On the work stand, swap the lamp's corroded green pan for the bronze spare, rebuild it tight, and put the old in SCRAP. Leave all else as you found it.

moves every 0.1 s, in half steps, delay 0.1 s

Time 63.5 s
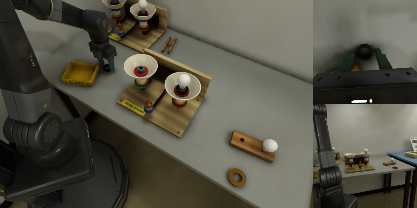C556 R446661412500600500585500447051e417535355

R517418481495500493500
R530416468492500488500
R543422456488500481500
R551430448485500476500
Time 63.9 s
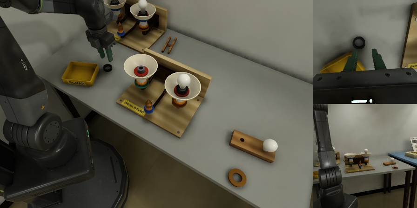C556 R451642407508600495585491447026e413530340

R556436443485500476500
R559440439483500476500
R559440439483500474500
R559440439483498474500
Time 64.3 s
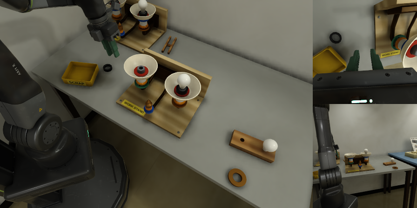C556 R462629396523596485582472449026e412529332

R558450441483498474500
R549486456489500483500
R535524471493500492500
R522534484
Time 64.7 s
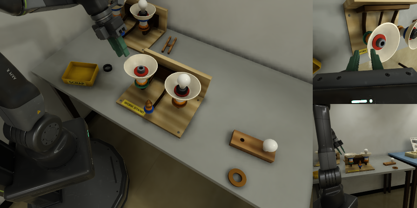C556 R475621383539589475575454454026e411529327

R512526490500500498474
R507512495
hold
hold
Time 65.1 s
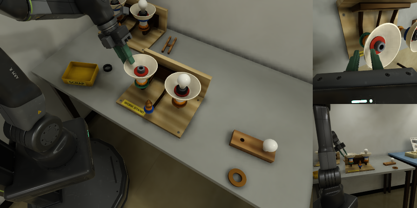C556 R478626382541588475575452454011e412529329

hold
hold
hold
R498476500
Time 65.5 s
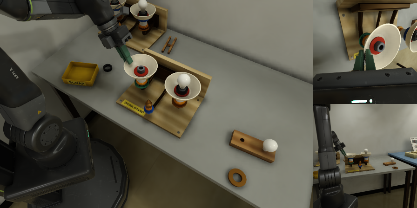C556 R478626382541588475575452454004e412529329

R498450502
R495440511
R490446526
R483474547
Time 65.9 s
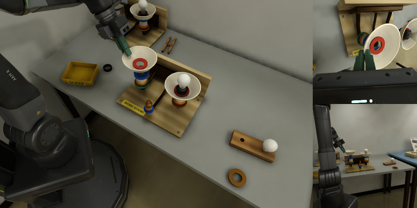C556 R477616384541588475575453454004e411528326

R478504561
R475516568
R475518568
R475518568500500500500
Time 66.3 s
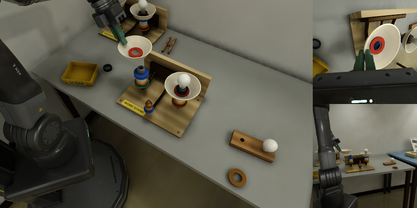C556 R471617399541588475575452454004e413530337

R475516566
R475518564
R476520562
R479524557
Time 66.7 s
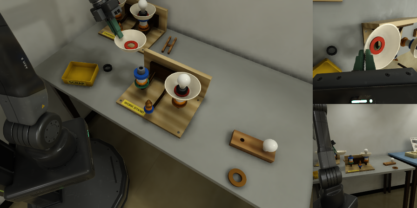C556 R466620413541588474575452454004e413532347

R483528549
R485534540
R487540532
R490546525
